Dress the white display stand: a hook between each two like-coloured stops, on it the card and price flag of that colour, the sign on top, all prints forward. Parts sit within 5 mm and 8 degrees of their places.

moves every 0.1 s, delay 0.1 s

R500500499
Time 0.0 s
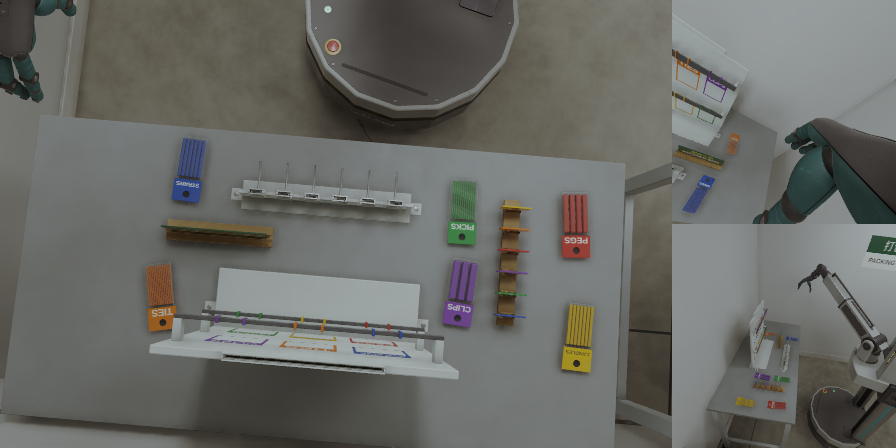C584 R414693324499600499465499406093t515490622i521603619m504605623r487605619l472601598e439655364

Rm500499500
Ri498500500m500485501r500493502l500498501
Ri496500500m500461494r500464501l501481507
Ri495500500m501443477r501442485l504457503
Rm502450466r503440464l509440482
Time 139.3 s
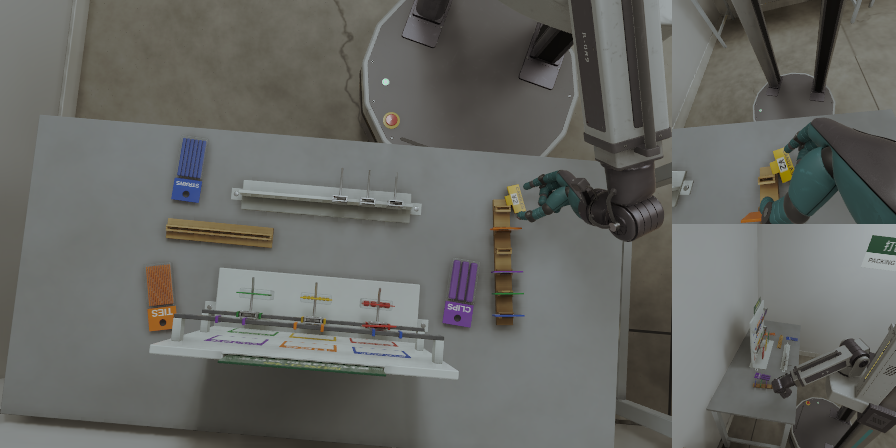C584 R592816295428567479529555578041t515507622i515588622m507536587r491531578l482532570e616759303

R496501503513487498500
R496501503512487498500
R496501502512487498500
R496502501513487498500
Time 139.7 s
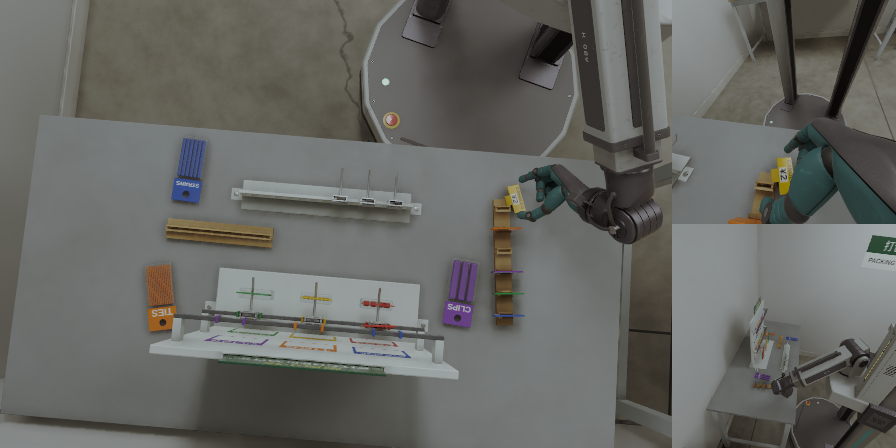C584 R591817297436574479510536593041t515507622i515588622m507536587r491531578l482532570e617762302

R497502501513487498500
R497502501513487499500
R496502500513487499500
R496503499513488499500
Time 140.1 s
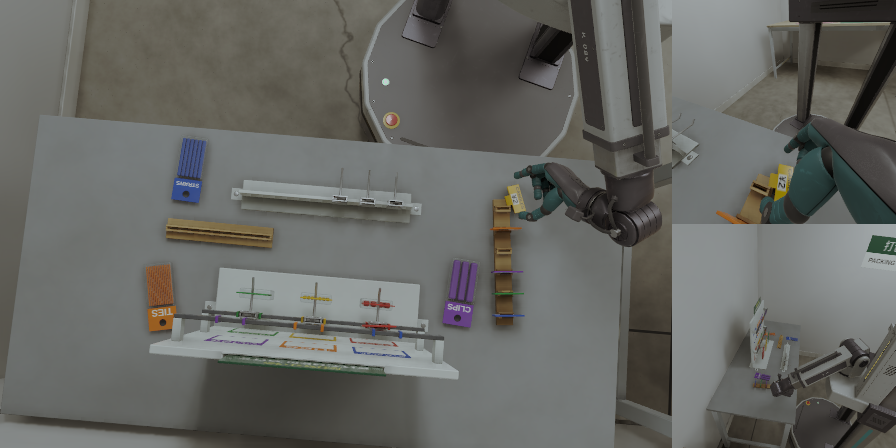C584 R590818298442579481491517598041t515507622i515588622m507536587r491531578l482532570e618765301

R497503500511490499500
R498503500508493499500
R499503499505495500500
R499502499
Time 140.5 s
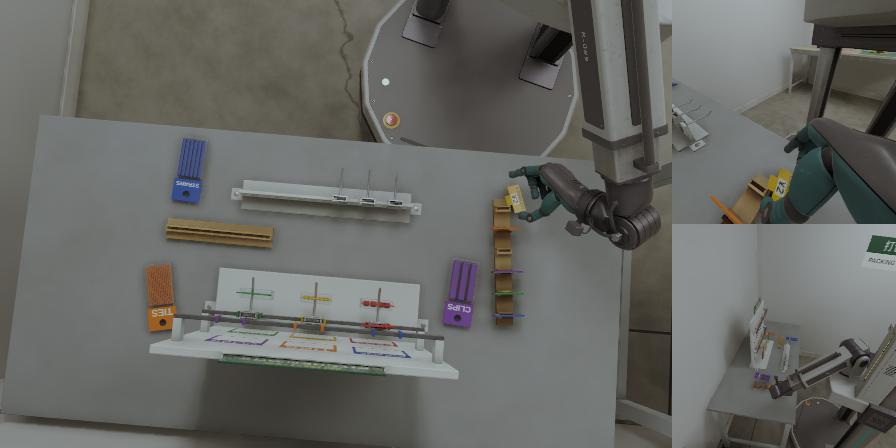C584 R590820298445582486478502597041t515507622i515588622m507536587r491531578l482532570e620769300

hold
hold
hold
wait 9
R498504498
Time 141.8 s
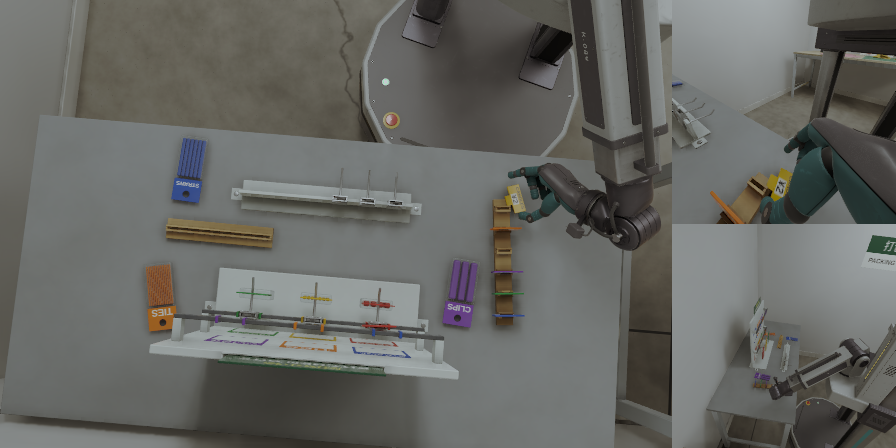C584 R590820298445582485477502597041t515507622i515588622m507536587r491531578l482532570e620769300

R498508497500500501500
R499510498
R499510499
R499510500500501500500
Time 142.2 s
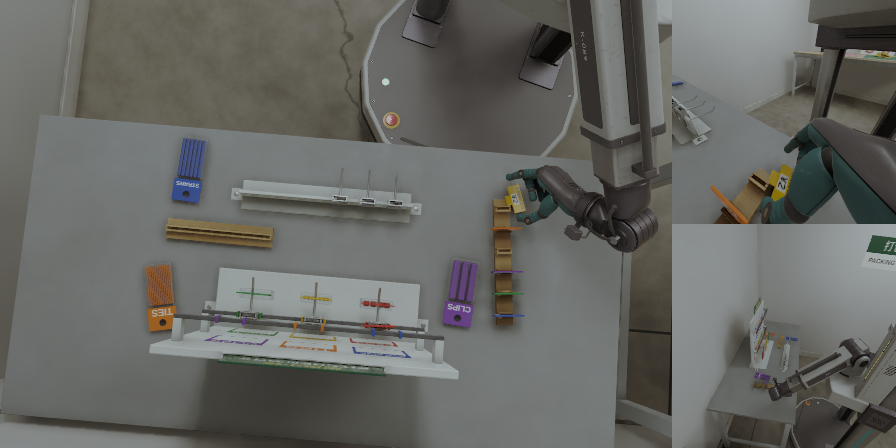C584 R590823297444582485476501597041t515507622i515588622m507536587r491531578l482532570e620773299

R499509500i500491501
R499508500t500504500i500488501
R499507499
R499504499i500494500
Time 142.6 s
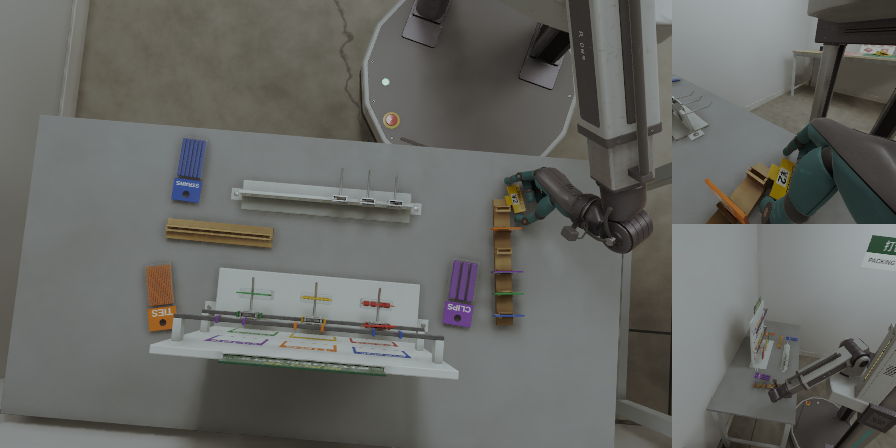C584 R589827298444581486477501597034t515508622i515579623m507536587r491531578l482532570e620776298

Ri500501500
Rt500500501i501498500
Rt500505500i501493500m500499497r500499497l501500499
Rt500509499i501487499m500498496r500499496l501499496
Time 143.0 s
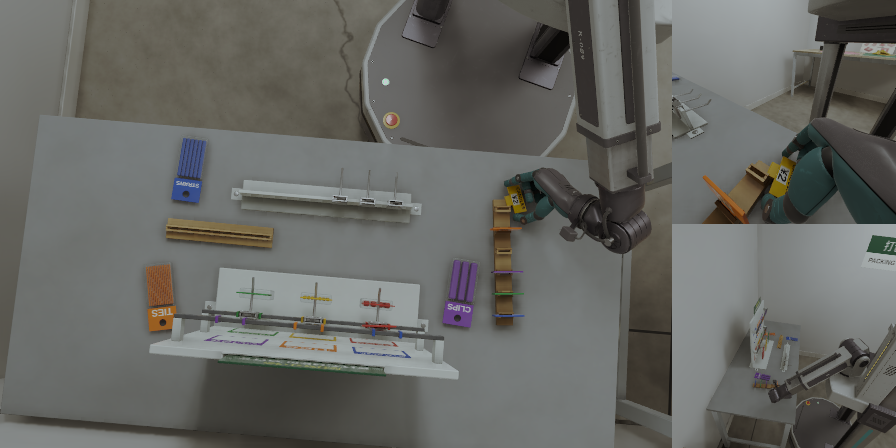C584 R589828297444582486477501597033t515510622i515578623m507536587r491531578l482532570e620776298

Rt500510499m500498496l502499496
Rt500512498i501484498m500498496r500499496l502499496
Rm500498496r500499496l501500496
Rt500512498m500499496r500499496l501499496
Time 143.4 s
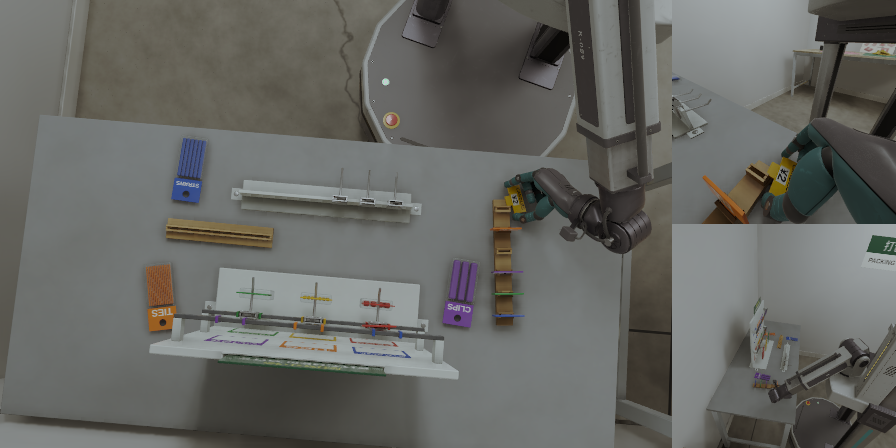C584 R589828297444582486477501597029t515511622i515577623m507534582r491530574l484531564e620776298

R499497500m500499496r500499496l501499496
R499492500m500499496r500499496l500500496
R499488499i502485499m500499496r500499496
R499486499m500499496r500499496
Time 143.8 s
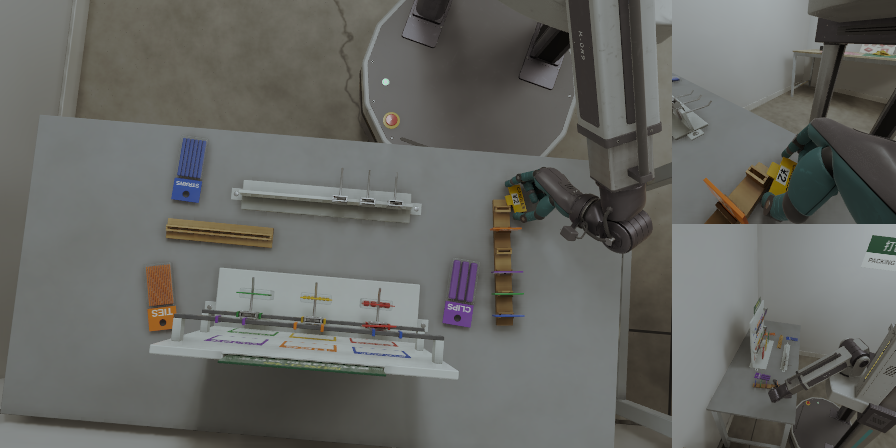C584 R589826298444582486477501597028t515511623i515577623m507532576r491529570l484530559e620773299

R499487500m500499496r500500496l500500498
R499490500
Rm500501498r500500497
hold
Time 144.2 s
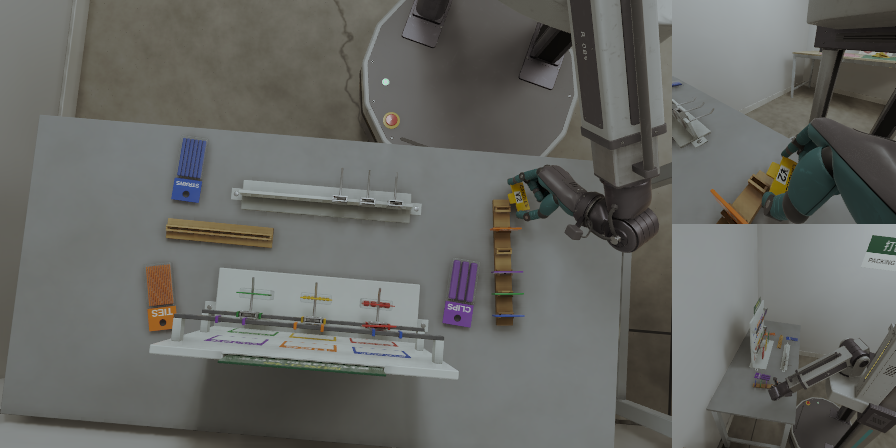C584 R590821298444582486477501597028t515512622i515578623m507531572r492528566l483531556e620770299

Rm500501498r500500497
hold
R499499500
R499494500
R499488499
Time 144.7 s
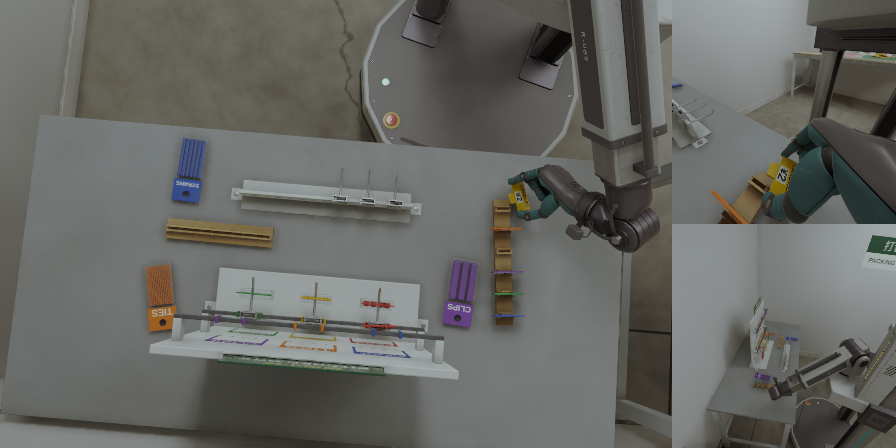C584 R590820298444582486477501597028t515512622i515578623m507532570r492528565l483531556e620769299

R498484495497500500500
R497482491494500500500
R496484484489500500500
R495488479484501500500
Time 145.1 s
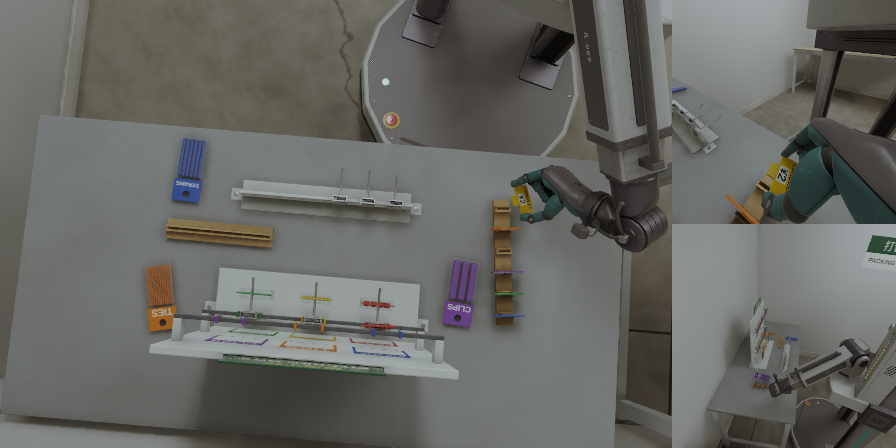C584 R589812293444580478478511597028t515512622i515578623m507532570r492528565l483531556e619761299

R494490476482501500500
R494492475481501500500
R494493474481501499500
R493494475481501499500
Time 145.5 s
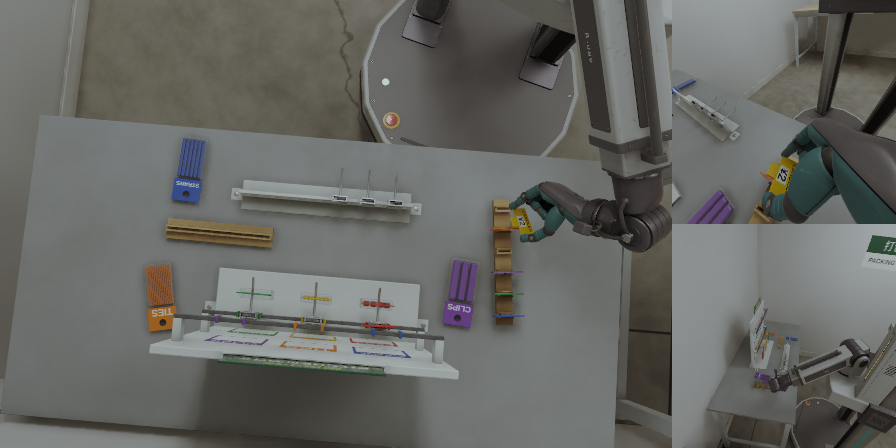C584 R587808282444571458480537591028t515512622i515578623m507532570r492528565l483531556e617755299

R493495475481501499500
R493495475481501499500
R492496475480501499500
R492497476481501499500
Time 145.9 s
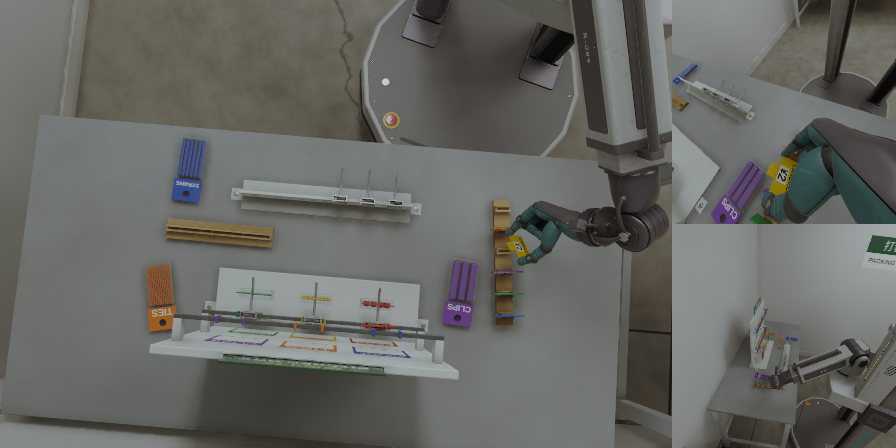C584 R584805270443557441483562577028t515512622i515578623m507532570r492528565l483531556e614753300

R492498476481501498500t501511498r500501498
R491499476481501498500
R491499477481500497500
R490500477481499497500
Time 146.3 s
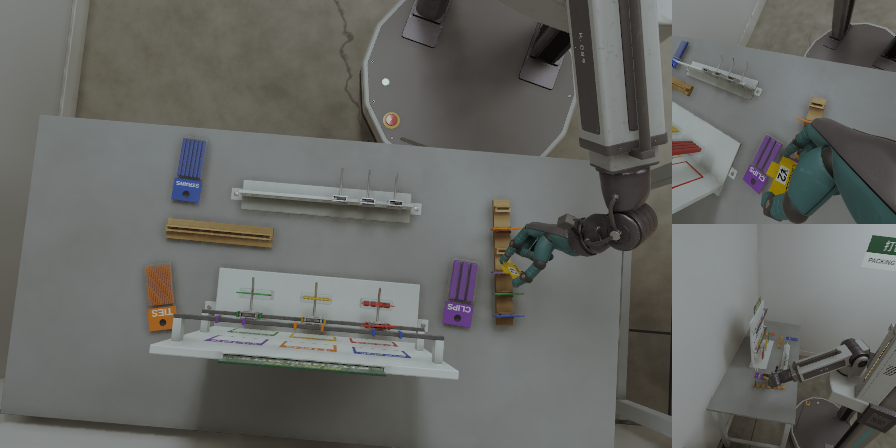C584 R580804259443540428486581556028t516512622i515578623m507532570r492529564l483531556e610754301

R490500477481499496500
R490500477482499495500
R488500477482499494500
R488500478482498493500
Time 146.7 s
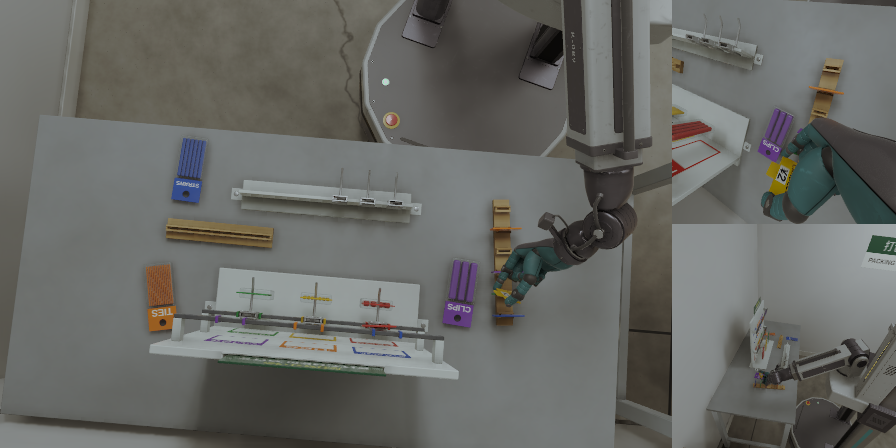C584 R576803248446522419492595531028t516512622i515578623m507532570r492529564l483531556e605756301

R487499479482497493500
R486498480483496492500
R486498481484495491500
R485497482484494491500
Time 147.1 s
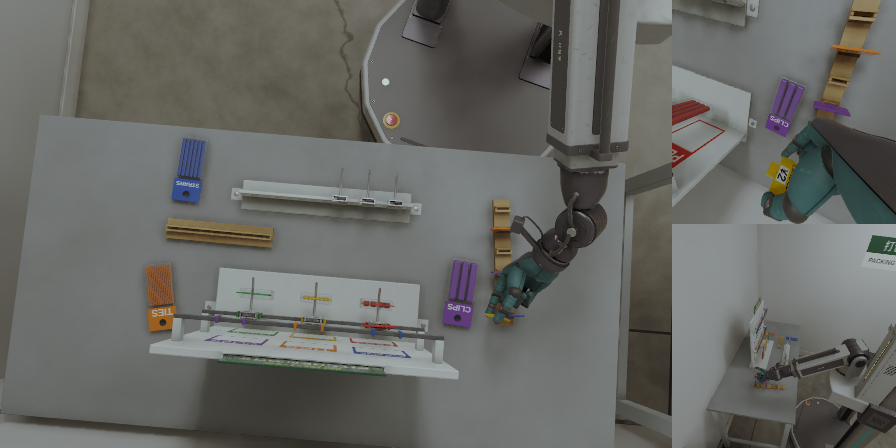C584 R571801239452507413503600506028t516512622i515578623m507532570r492529564l483531556e596759302

R484495484485494490500
R483494486486494489500
R482493488486493489500
R482491490486493489500
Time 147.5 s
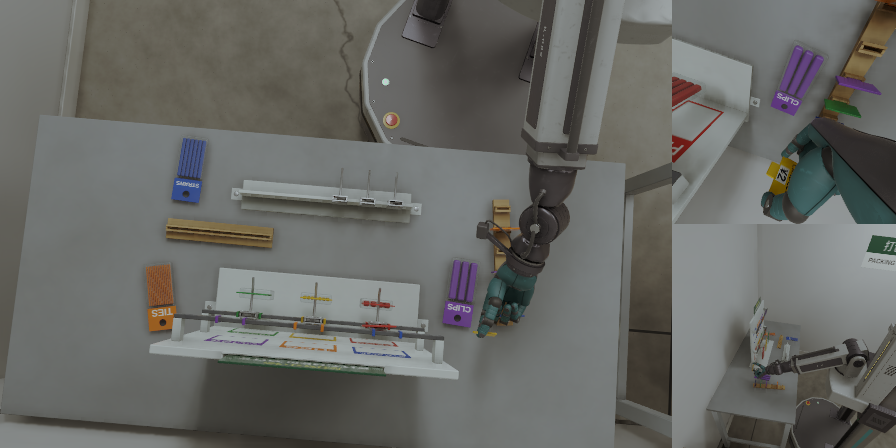C584 R564798233460494409519597485028t516512622i515578623m507532570r492529564l483531556e584762303

R485490494489494491500
R488492497493495492500
R489492497494496492500
R487490497494495492500
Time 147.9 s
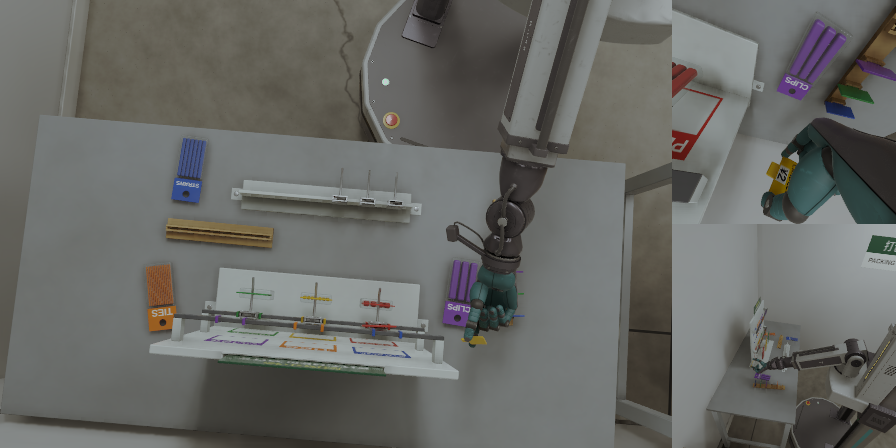C584 R559794231466486407533591474028t516512622i515578623m507532570r492529564l483531556e575762305

R483485499493494489500
R479481500491493486500
R476477502491493485500
R474474504493493484500
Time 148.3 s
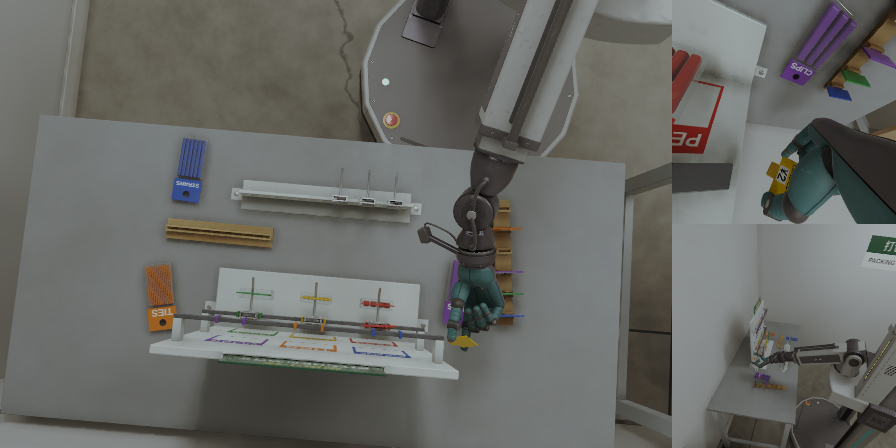C584 R551785231472481406553579468028t516512622i515578623m507532570r492529564l483531556e561760308

R473472506495493484500
R471471508496494483500
R469472510498494482500
R467473511500494483500
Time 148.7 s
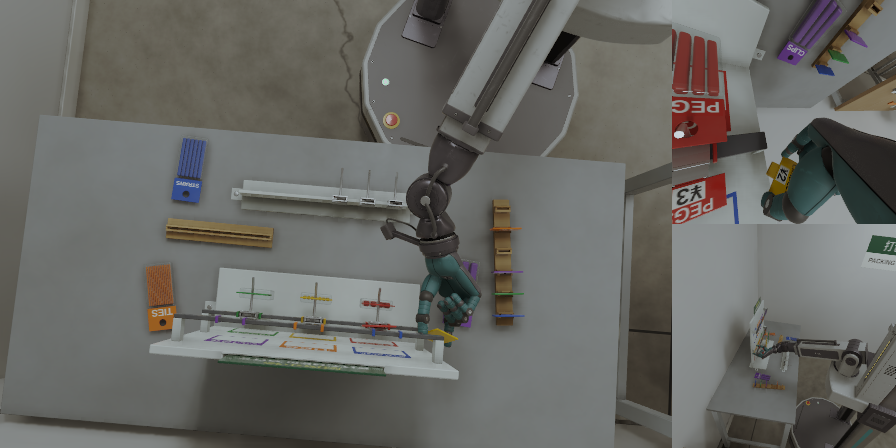C584 R539773235477483404574560471028t516512622i515578623m507532570r492529564l483531556e544753311

R465476511502495483500
R463480510503495483500
R462485509505496483500
R461491508507496483500
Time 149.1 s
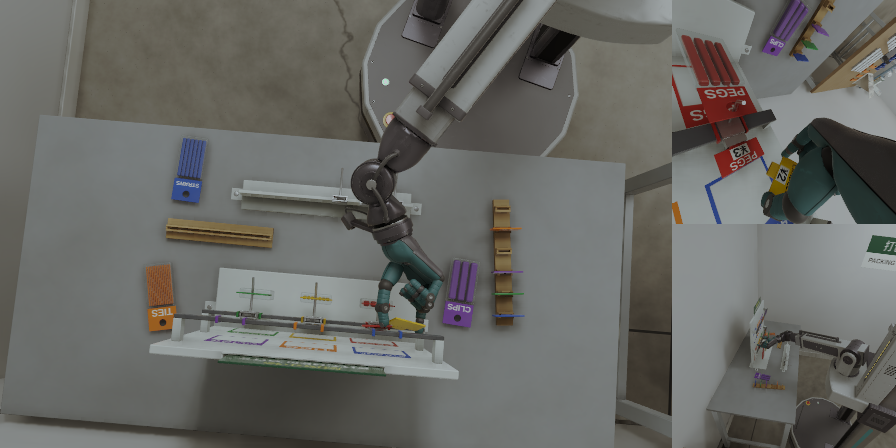C584 R523764241481494402590540481028t516512622i515578623m507532570r492529564l483531556e525746313

R460497505508496483500
R459502503508497484500
R458507501508497484500
R458513500509497485500
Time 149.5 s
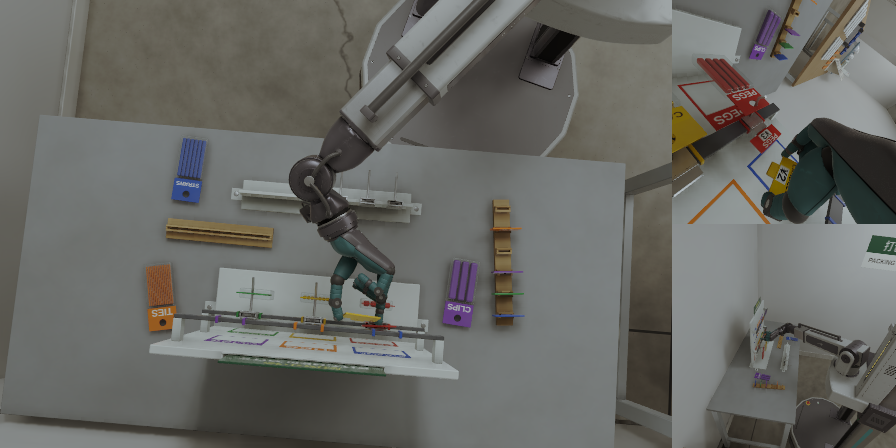C584 R506765243488511401598518490028t516512622i515578623m507532570r492529564l483531556e504746311

R460518497508497486500
R467519495506497488500
R479516495504499493500
R491511495502500497500
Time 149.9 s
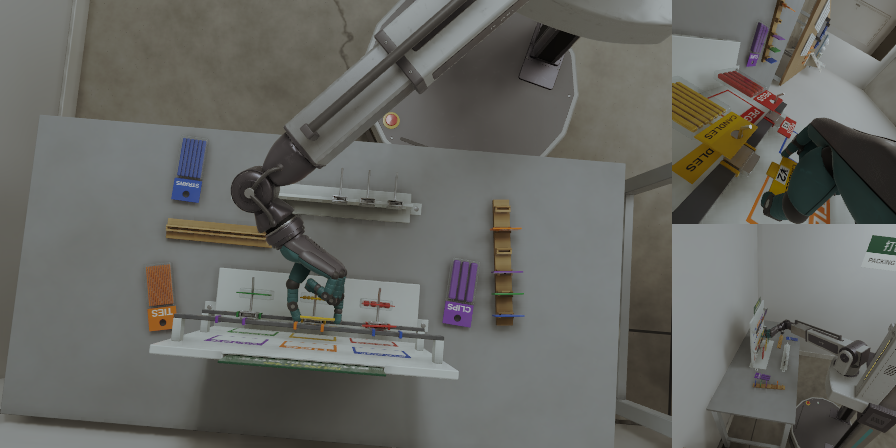C584 R492773242495522403600501495028t516512622i515578623m507532570r492529564l483531556e486752306

R497505497501500499500
hold
R500500500
hold
hold
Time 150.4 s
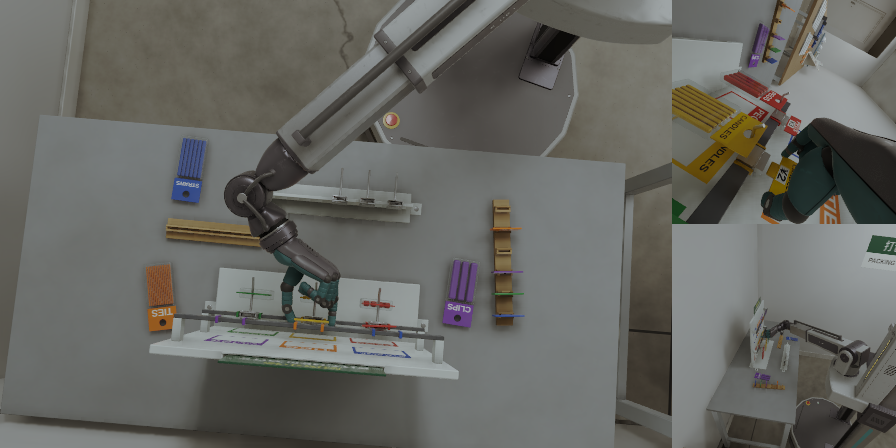C584 R491774241495523403600501495028t516512622i515578623m507532570r492529564l483531556e485753305

R500500499
hold
R501500499
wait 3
R499502500500501501500
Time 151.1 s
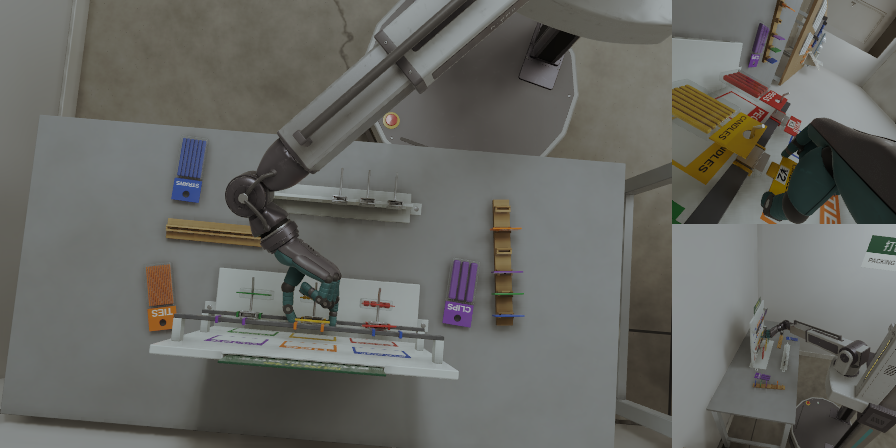C584 R491774241495523403600501495028t516512622i515578623m507532570r492529564l483531556e485753305

R499503501
R500505501
R500506500
R499505499
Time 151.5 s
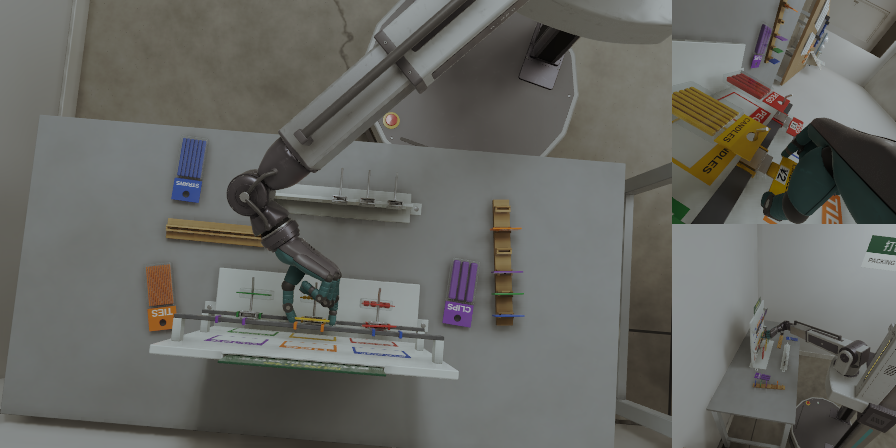C584 R491776242494522403600502494028t516512622i515578623m507532570r492529564l483531556e486755306

R499504499500499500500
R500503500
hold
hold
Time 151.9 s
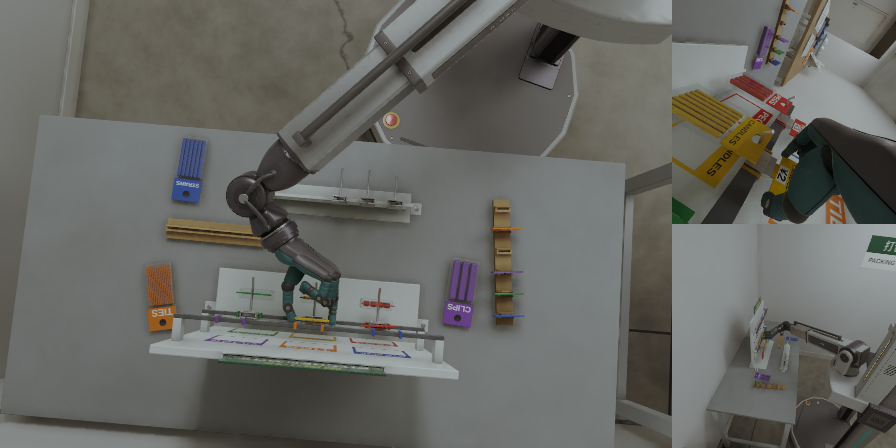C584 R491777242495522403600502495028t516512622i515578623m507532570r492529564l483531556e485756305

hold
R499501499
R499502499500499499500
R499502500499498499500
R499502500499498499500
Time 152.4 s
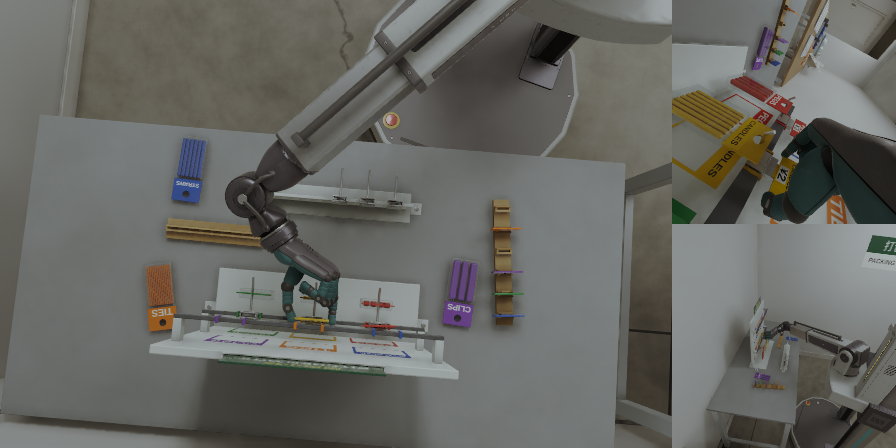C584 R491778242496522403600501496028t516512622i515578623m507532570r492529564l483531556e485756305

R500502500
R500502499500499499500t500509498i501488499r500500499
Rt500503500i500496500
R499501500t500499500i500501500r499500500l499500500
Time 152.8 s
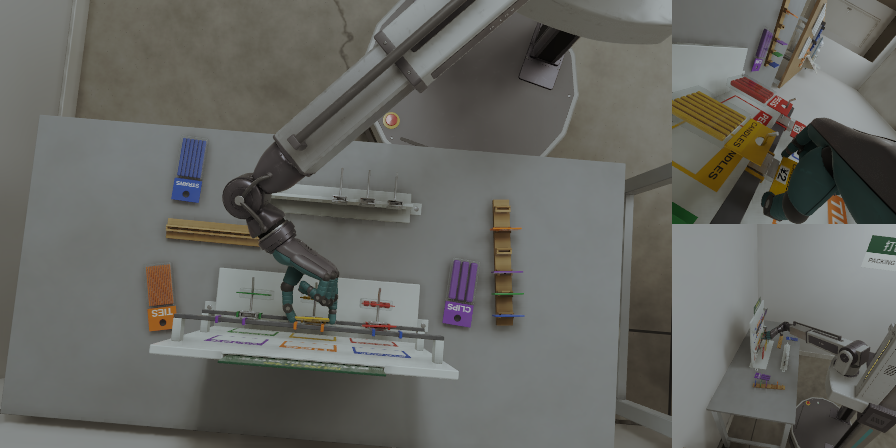C584 R491779242498521402600499498029t516512622i515578623m507532570r492529564l483531556e483758305

Rr499500500l499500500
Rt500499500r500500499l501500500
R500500499i501500500r501500500l501500500
Rt501497500i500502500
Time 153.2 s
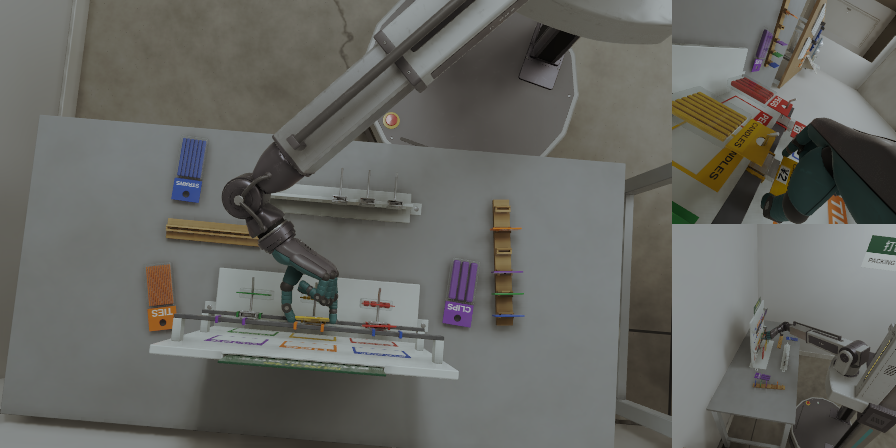C584 R491779242498521402600500498031t515510623i515580623m507532570r492529564l483531555e483758305

Rt501495499i500507499m500501505r500500503l500500502
Rt500496499m500502509l500500509
Rm500502509r499501509l500500507
Rt499500500i500502500m499502508l500501509
